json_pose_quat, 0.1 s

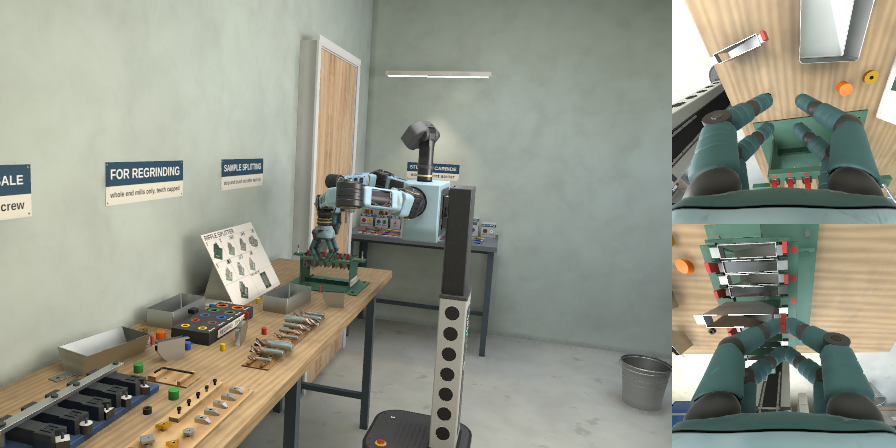R 461 -79 236, 0 2 -100, 0 -100 -2, 0, tips 18 -8 131, 19 7 131, -19 6 130, -19 -4 130. L 398 212 171, -1 -1 -100, 99 -14 -1, 22, tips 19 19 131, 19 -19 131, -19 -19 131, -19 19 131. Base. Camera -310 2284 623, 30 -94 -14, -95 -31 5
{"right": {"position": [0.461, -0.079, 0.236], "rotation": [0.010, -1.000, -0.002, 0.001], "gripper": 0.000, "thumb": [0.018, -0.008, 0.131], "index": [0.019, 0.007, 0.131], "middle": [-0.019, 0.006, 0.130], "ring": [-0.019, -0.004, 0.130]}, "left": {"position": [0.398, 0.212, 0.171], "rotation": [0.003, -0.754, -0.657, 0.007], "gripper": 0.022, "thumb": [0.019, 0.019, 0.131], "index": [0.019, -0.019, 0.131], "middle": [-0.019, -0.019, 0.131], "ring": [-0.019, 0.019, 0.131]}, "base": [0.000, 0.000, 0.000]}

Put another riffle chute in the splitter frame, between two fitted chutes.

{"right": {"position": [0.461, -0.080, 0.235], "rotation": [0.012, -1.000, -0.002, 0.000], "thumb": [0.018, 0.015, 0.117], "index": [0.020, -0.030, 0.102], "middle": [-0.019, -0.027, 0.105], "ring": [-0.019, 0.029, 0.105]}, "left": {"position": [0.396, 0.219, 0.169], "rotation": [0.008, -0.743, -0.670, 0.005]}}
